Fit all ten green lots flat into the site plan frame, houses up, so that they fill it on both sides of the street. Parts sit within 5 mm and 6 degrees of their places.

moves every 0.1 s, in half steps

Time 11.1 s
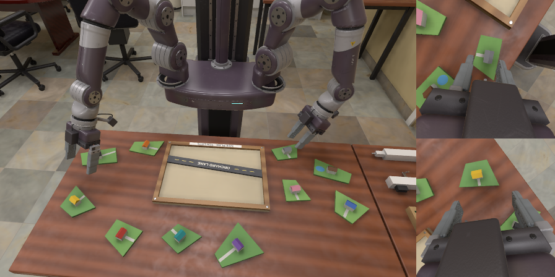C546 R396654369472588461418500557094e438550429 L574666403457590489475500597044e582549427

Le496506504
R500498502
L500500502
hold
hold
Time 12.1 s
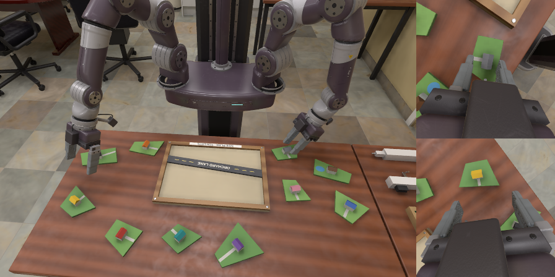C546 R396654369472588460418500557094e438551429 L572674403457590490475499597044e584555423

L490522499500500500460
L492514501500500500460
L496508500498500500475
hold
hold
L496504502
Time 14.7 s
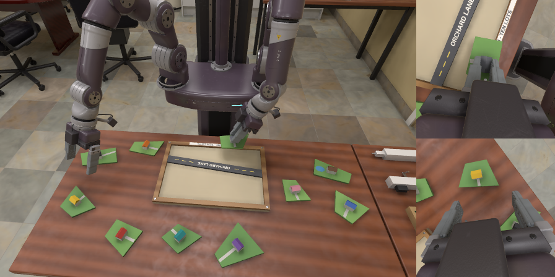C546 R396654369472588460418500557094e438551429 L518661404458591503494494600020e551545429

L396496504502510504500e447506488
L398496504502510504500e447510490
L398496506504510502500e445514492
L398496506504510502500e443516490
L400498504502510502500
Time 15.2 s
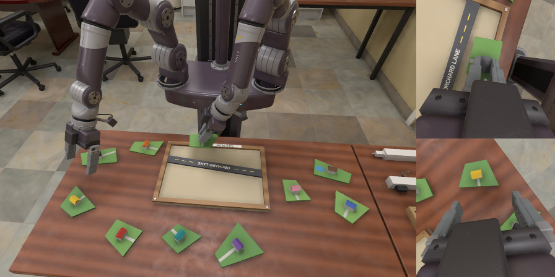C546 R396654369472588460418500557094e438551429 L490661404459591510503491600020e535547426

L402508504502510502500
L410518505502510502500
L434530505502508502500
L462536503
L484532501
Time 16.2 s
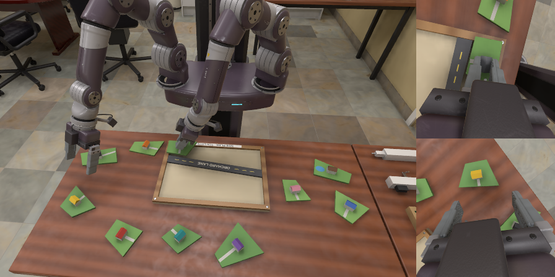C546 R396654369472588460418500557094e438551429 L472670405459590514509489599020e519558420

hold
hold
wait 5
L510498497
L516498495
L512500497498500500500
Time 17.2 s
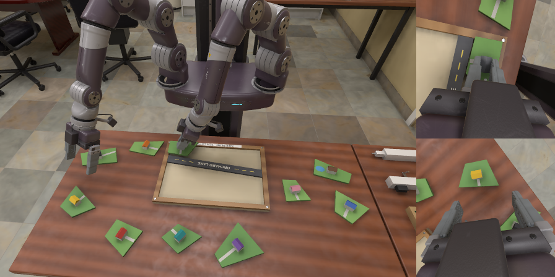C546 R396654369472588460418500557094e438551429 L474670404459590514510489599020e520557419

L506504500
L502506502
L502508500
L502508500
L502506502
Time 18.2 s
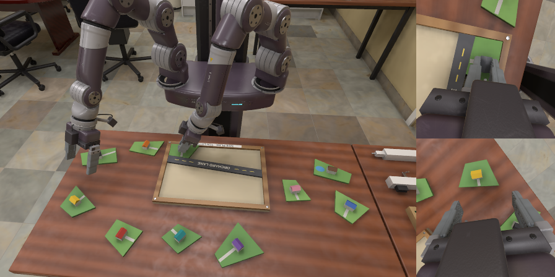C546 R396654369472588460418500557094e438551429 L474674404458590509510495599020e520560420

L502502502488500503500
L502502502
L500500504498500500500
L500502504
L502502502
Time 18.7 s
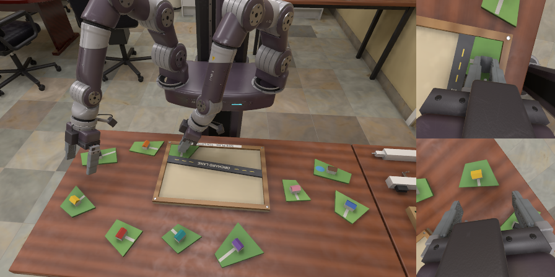C546 R396654369472588460418500557094e438551429 L474674404457590503510501599020e521560423

hold
hold
L502502502500500500517
hold
hold
hold
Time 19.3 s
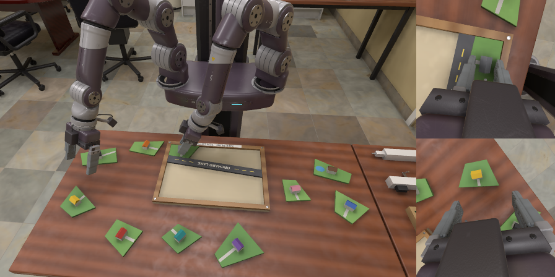C546 R396654369472588460418500557094e438551429 L474675404457590504510501599037e520561423

L502496502
L502494502
L502482502
L500466502
L482454505500502502500
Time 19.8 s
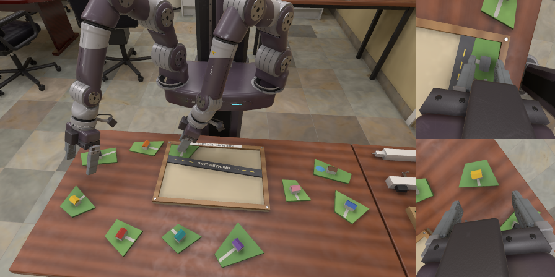C546 R396654369472588460418500557094e438551429 L473670404457590503510501599037e522557424

L455452510502508504500
L433462513502512506515
L419478516503512508500
L415490517503514510500
L415500517503514510500
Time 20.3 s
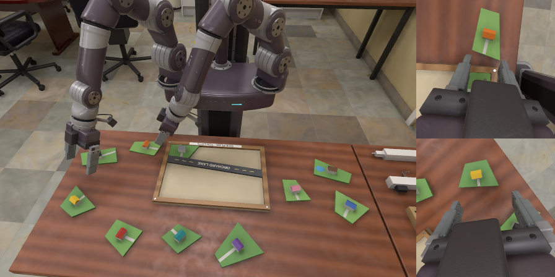C546 R396654369472588460418500557094e438551429 L453663407453587511521500598052e514556425

L429510514503512508500
L451518512500508506500
L472516506500504504500
hold
L500500502
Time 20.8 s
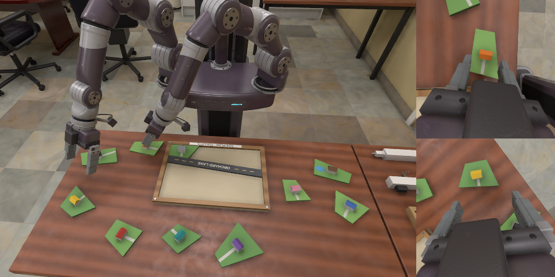C546 R396654369472588460418500557094e438551429 L443667409451586514526499596052e507562424

hold
hold
L494514502
L486530505
L481538508498500502500
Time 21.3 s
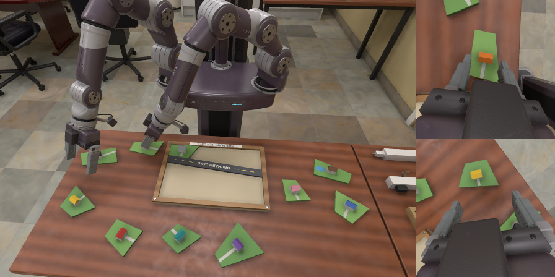C546 R396654369472588460418500557094e438551429 L441671410451586514526500596052e505565424

L481536508
L486526505
L490518505500500500460
L494510504500500500460
L498504502500500500465
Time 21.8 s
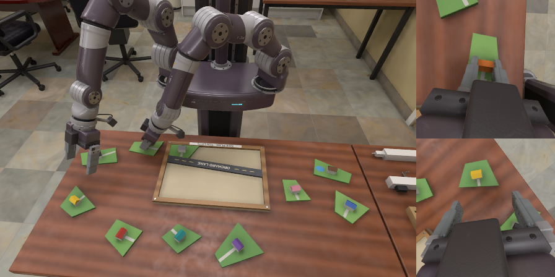C546 R396654369472588460418500557094e438551429 L437677411450586514527500596028e500571423

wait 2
L500500502
L500494502
L502480502
L502464502
L502456502
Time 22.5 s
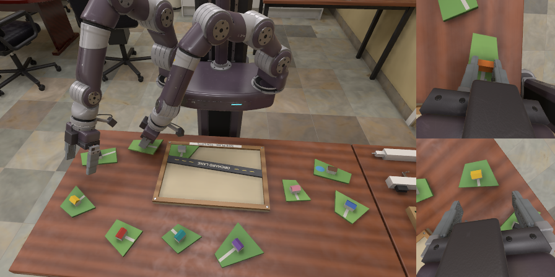C546 R396654369472588460418500557094e438551429 L437673411450586514526500596028e502568424

L502456502
L502472502
hold
hold
hold
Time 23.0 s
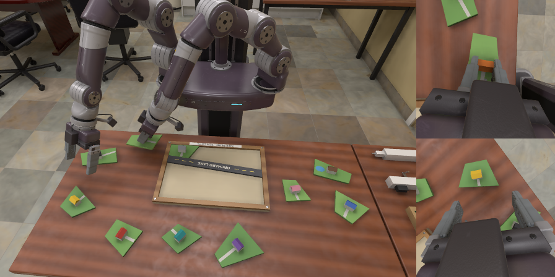C546 R396654369472588460418500557094e438551429 L437668411450586514527500596028e503564425

L525472488500488502500
R504500502500498500500 L548452476500474502500
R518508499498490500500e504514506 L564462469500468502500e529470506
R528518494496486502500 L567482465500466500500
R523522484496496502500 L567494465500466500500
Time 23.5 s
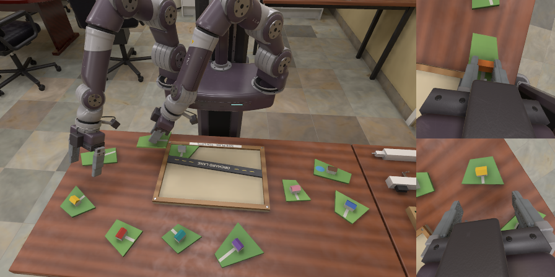C546 R399657368474587458415500552094e439554430 L449661404447585502505500600028e513556426

R514518477496510502460e486494451 L564498469500466500500e547496510
R506514473498520502460 L562500467500466500500
R500510480498528502461 L566500467500466500500
R497506486498534502500 L570500466500466500500
R495500488498538502500 L572498466500464500500
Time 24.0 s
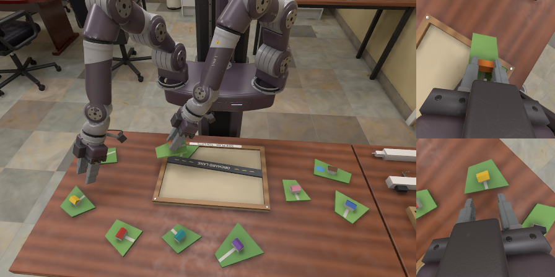C546 R400661362463586464430500571044e438553417 L468660394449584484470499595028e525554429

R495502488498538500500 L573498464500462500500
R495502488498538500500 L573498464498464500500
R495500488500538502500 L573498464498464500500
R495500488500540502500 L575498464500462500500
R495502490498538500500 L575500464500462500500
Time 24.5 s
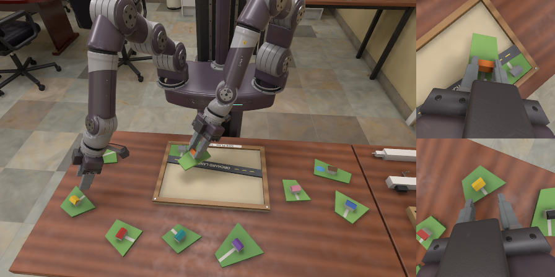C546 R398663359453586479459500591044e441557410 L488660384456584467439499579028e537555433

R495502490498538500500 L575498464498462500500
R495500490500538502500 L575498464498462500500e529506514
R497498490500538502500 L575498464500462498500e518498503
R495498490500538502500 L575498464500462498500e516496499
R495498490500538502500e503518490 L575498464498462500500e511492491
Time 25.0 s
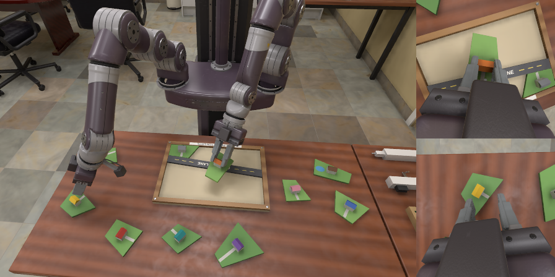C546 R396663356448585498495500600044e442564404 L508661374470583453415499553028e544556436

R495496490498536500500e501516488 L575496464498462500500e507488481
R495498488500538502500 L579496462498462500500
R495500488500538502500e499528482 L581502463498462498500e501484460
R497500488500538502500e496542476 L581508463498462498500e496484446
R495502486500538502500 L572520468498466498500e498502448
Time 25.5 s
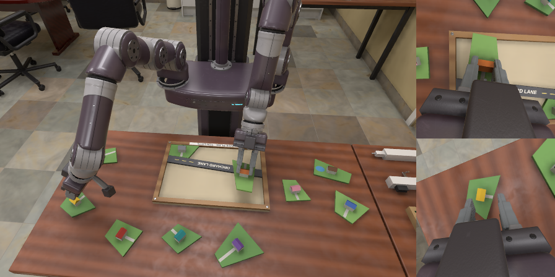C546 R395663353450585516531500595044e442573398 L528662365488583445402499521028e545552428

R495504484500538502500 L556538475498472498500e496522448
R495504484500536502500 L537542485498482498500
R495512484500534502500 L520534494498490500500
R495514488500526502500 L508520499
R498506494500512500500 L502508502
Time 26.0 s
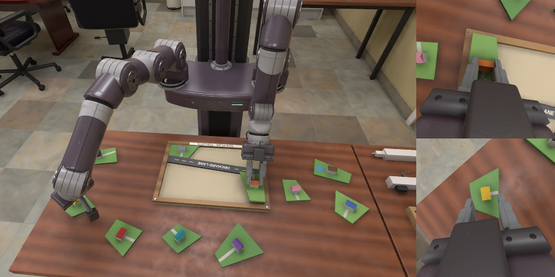C546 R394666348456584531557500582044e439589391 L534670362495582444400500509028e545558419

hold
hold
hold
hold
R494514506 L500502502
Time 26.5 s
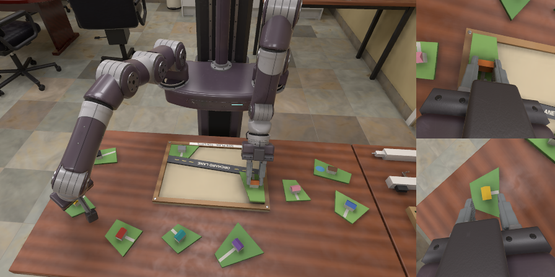C546 R394666348456585531557500582044e439590391 L534670362494582443400500510028e544558418

R487530513498502500500 L500504504
R483536515 L500506504
R483532515 L502508502
R485526513 L502508500
R491518509500500502460 L502504502
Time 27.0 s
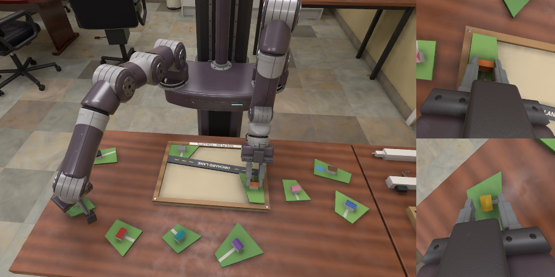C546 R389675352457585531558500581044e436593391 L534673362494582444400500510028e544560417

R496512506500498502460 L502502504
R498504504500498500460 L502502506
R500500504500500500480 L500502504504500498500
L500504502508502497500
R500496502 L500504500508500499500
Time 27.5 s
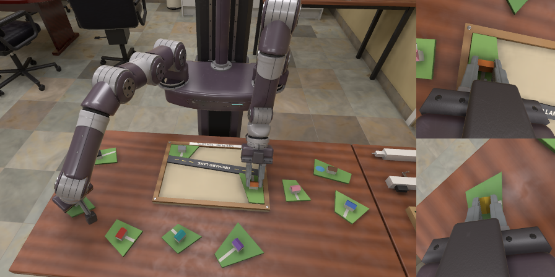C546 R389677352456584531558501582019e435594391 L534674362495584447401501510028e544560416

R500492502 L500502500506500500500
R502478502 L502502502
R502464502 L504500502
R502454502
R502454502 L502500502
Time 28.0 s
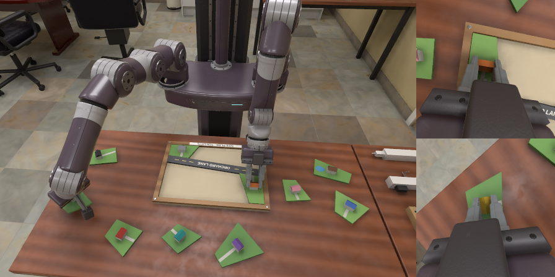C546 R389670352456584530558501582019e436590392 L535674362495585448401501510028e544560415

R502470502
hold
hold
hold
R512476505498486500500 L502500502500500500517
R525460510498472500500
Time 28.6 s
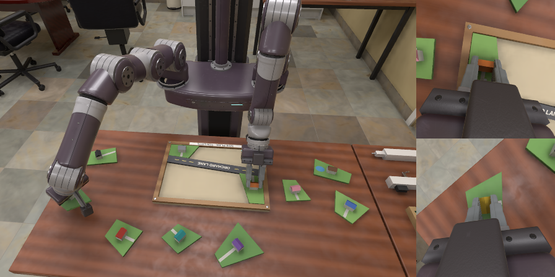C546 R389665352455584528554501584019e437584393 L535674362496585448400501510029e544560416

R535464515500466500500 L502498502
R535480515500464500500 L500490500
R535490513500464500500 L498470498
R535494515500464498500 L495452492500496500500
R535496515500464498500 L488450471498484500500
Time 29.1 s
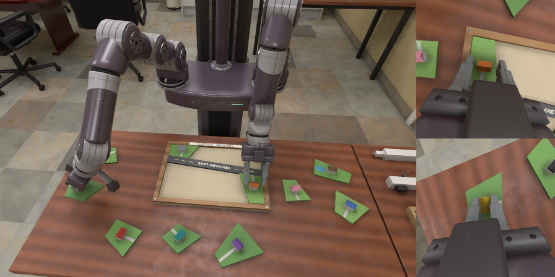C546 R399660356448584511523502597019e444567401 L534669361496585448400501509045e544556418

R537498513500462500500 L476456446498472500500
R537500511500462500500 L469474434498468500500
R537500513500464498500 L467490432498466500500
R535496515498464498500 L467496432498466500500
R537496515498464500500 L467496432496466500500
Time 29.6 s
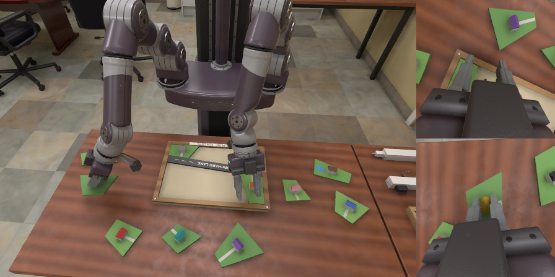C546 R407660358447584493491502600019e449558407 L528663346510585448401502483045e534555407

R539498515500464500500 L467496432496466500500
R539498515500464500500 L469496432498466500500
R537498513500464500500 L467498432498466500500
R537498513500464498500 L469502436496466500500
R539498515500462498500 L474514448496472500500
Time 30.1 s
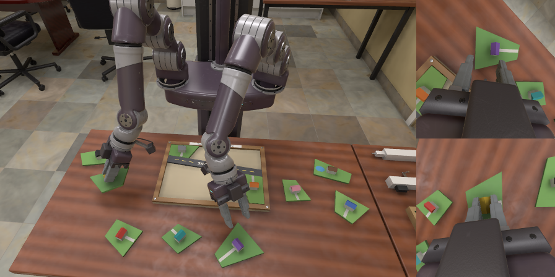C546 R419660362454584473454503589019e453552413 L518664325529584454414502449045e524568397

R539498515500462498500 L483522463498480500500
R541498517500462500500 L492514479
R539498517498462500500
R541498515498462498500
R541498515500462498500 L502496502498500500500
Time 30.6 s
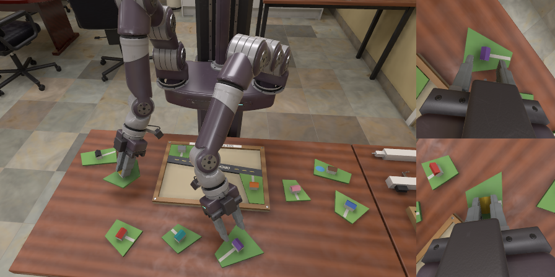C546 R430660366467584457425504567019e454549419 L515667320533584456419502442045e521576393

R541498515500462500500
R539498515500464500500
R541498515500462498500
R541498517500462498500 L502498502
R541498517500462498500
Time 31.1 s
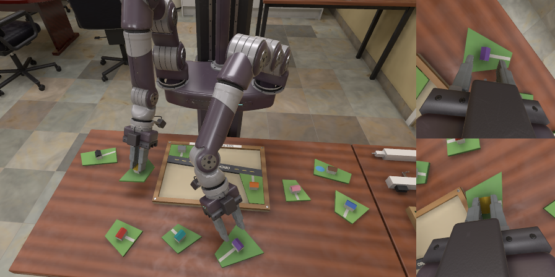C546 R441660370484584449407504536019e455547425 L515667320533583456419502442045e521576394

R543498517498462498500
R543498517498462498500
R543498517500462498500
R543496517500460498500
R542496519500460498500
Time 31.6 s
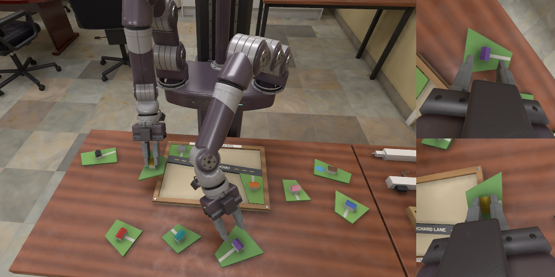C546 R452660375504584446400506502019e455546428 L515667320533583456419502442045e521576394

R542498519500462498500
R541498517498462498500
R544498519498462498500e500500504
R542498519500462498500e502500504
R542498519500462500500e500500498
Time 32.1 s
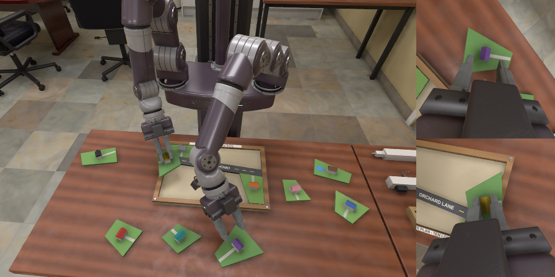C546 R463660380523584451406507467019e454546429 L515667320533583456419502442045e521576394

R542498519500462500500e502500496
R542498519500462498500e502502496
R542496519500462498500e502502494
R540498521500462498500e503500490
R540498523500462498500e503504490
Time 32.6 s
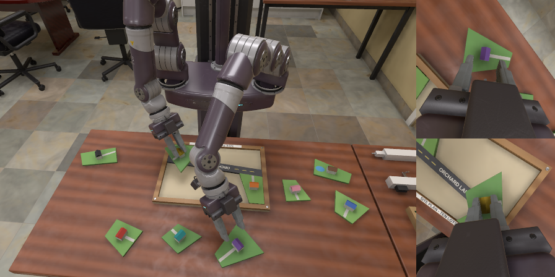C546 R474660385539584463424507436019e455546428 L515667320533583456419502442045e521576394

R542498523500462498500
R540498521500462498500
R540498523500462498500
R540498523500462498500
R538498525500462500500
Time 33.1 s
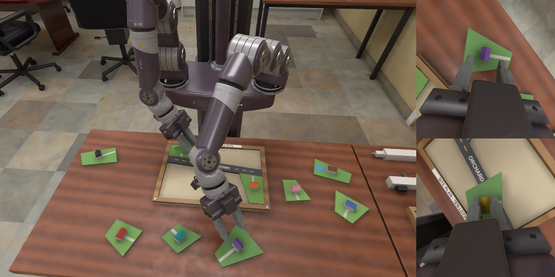C546 R485660391551584479452508413019e458546425 L515667320533583456419502442045e521576394

R538498523500464500500
R538504523502464498500
R536514523502464498500
R532528520500468498500
R525540516500474500500
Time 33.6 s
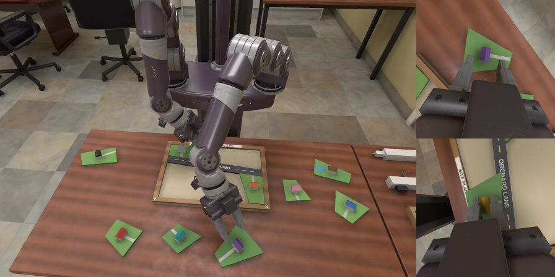C546 R495664397555583498483509402019e463550419 L515667320533583456419502442045e521576394

R515538513500484500500
R504526506
R500512504
hold
hold
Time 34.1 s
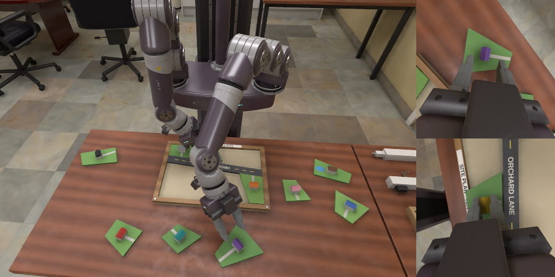C546 R497670398555583502490509401019e464555413 L515667320533583456419502442045e521576394

hold
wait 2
R502502500 L507512493
R502504498 L515526485
R500508498 L519534482
R500508500 L515532483498500500500
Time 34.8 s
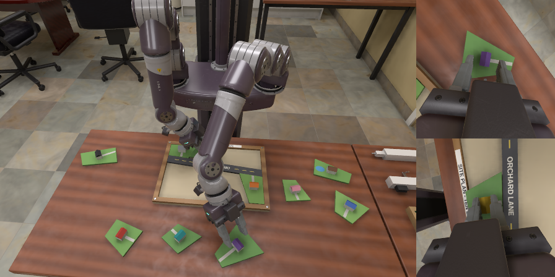C546 R497671398555583502491509401019e464556412 L518672317533583456419502442045e522580391

R500508502 L511528487
R500506502498498500500 L509518491498500500460
R500502500 L508510495500500500460
R500500500 L504504498500500500462
R500502500494500500500
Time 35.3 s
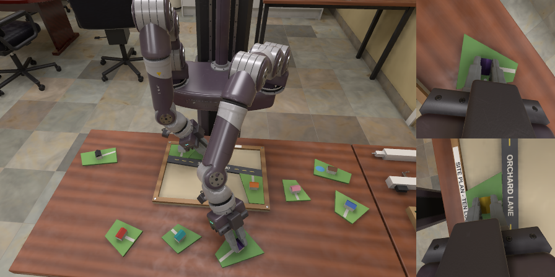C546 R497673397555583502491508401019e464557411 L520677315533583456419501442020e523585389

R500504502488500503500
R500504502488500503500 L500498500
R500504502492500503500 L500494502
R498502502 L500478502
R496500502498500500500 L500464502
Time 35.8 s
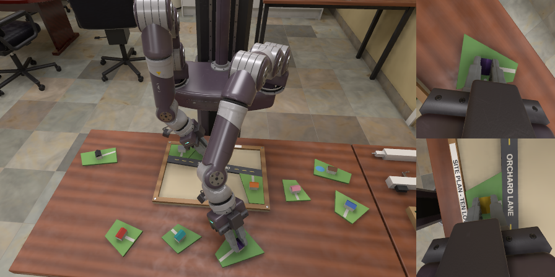C546 R497674398554584495491500400019e465558413 L520675314533583455419501442020e523584389

R496500502 L500456502
R498500502 L500456502
L500472502
hold
L500496500
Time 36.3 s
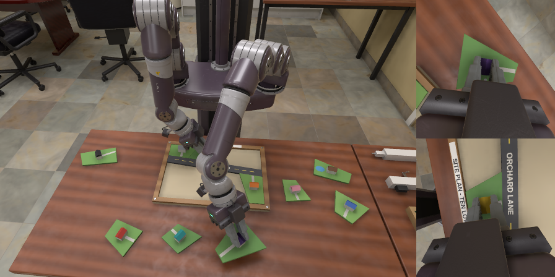C546 R496674398554584495491500400019e464558413 L520667315533583456419501442020e524579391

hold
R500500502500500500517 L500494502500502500500
L501478510500514500500
L499464518500528500500
R502496504 L498466524500534500500
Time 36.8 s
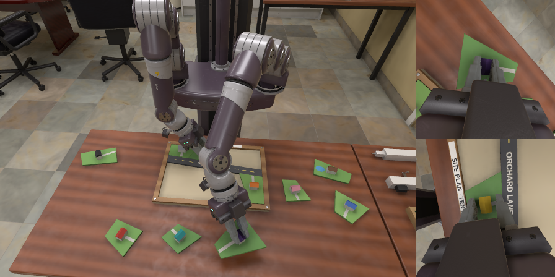C546 R496675398554584495491500400036e464558413 L519663316528583452413501451020e526573394

R502490502 L498478526500536498500
R500470496 L500488524500538498500
R495450486500504500500 L500494524500538500500
R487448457500512500500 L498494524500536500500
R478458426500518500515 L498496526500536500500
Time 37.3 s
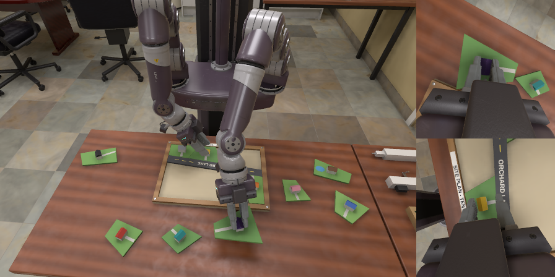C546 R495667395554584493488500401036e463551418 L519660322512583446402502481020e531563399

R470478406500522500500 L498500526500538498500
R468492398500526500500 L498500526500538498500
R466498398498526500500 L498498526500538500500
R466500400498526500500 L498498528500538500500
R466500398498528500500 L498498530500538500500
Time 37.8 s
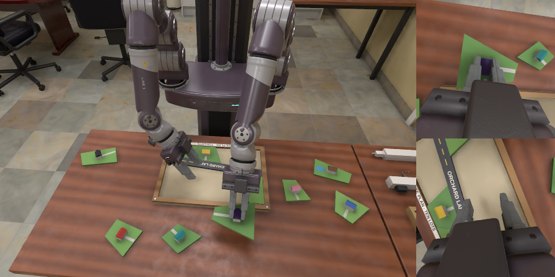C546 R486663366551584481465500406051e458554411 L517660329491583445402503521020e537559403

R468498398498528500500 L498498530500538500500
R466498400498526500500 L499502532502538498500
R466500398498526500500 L499502532500538498500
R466502396498526500500 L499500532500538500500
R468502402498526500500 L501500532500536500500
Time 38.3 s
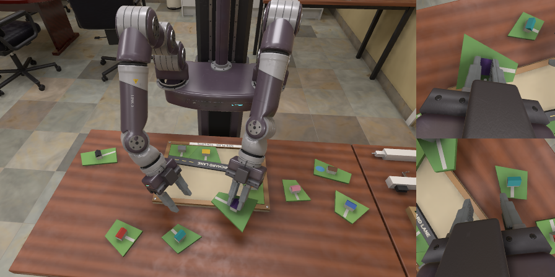C546 R477663341546584471445501416051e455563402 L516660336474583450414504551020e544563412

R474510422498522500500 L498500530500538500500
R482518445498516500500 L498498530500538498500
R492512471 L499498532500538498500
L498498530500538500500
R500500502 L499498532500538500500
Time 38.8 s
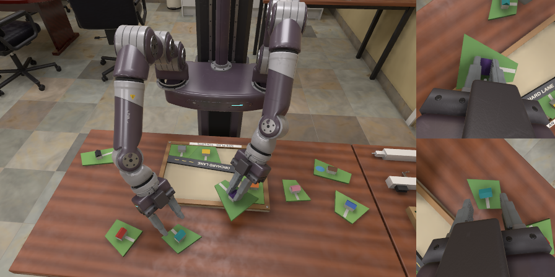C546 R472666325541584464434500425051e454570397 L516660345458583464441504580020e549564416

Re498502498 L501498532498536500500e512512503
L501500532498536500500
L500498530500538500500
R502498502 L499500532500538500500
L501500532500538500500
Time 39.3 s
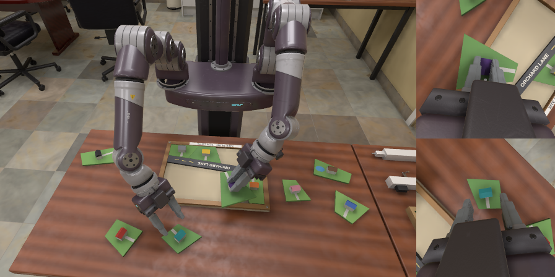C546 R472666325541584464434500425051e454571397 L516660354448583481472505596020e552566416

L501504532500538500500
L500512530498536498500
L500530530498534500500
L502540528500530500500
L501536516500520500500
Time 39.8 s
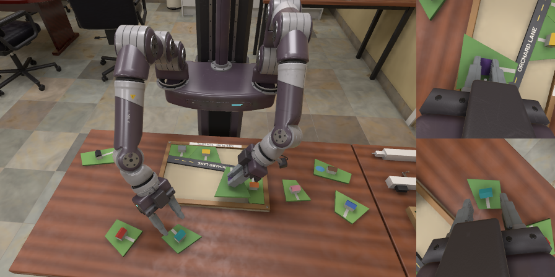C546 R472666325541584464434500425051e454570397 L516666362444583499506505600020e552571412

L501528508
L500514506
L500502502
hold
hold
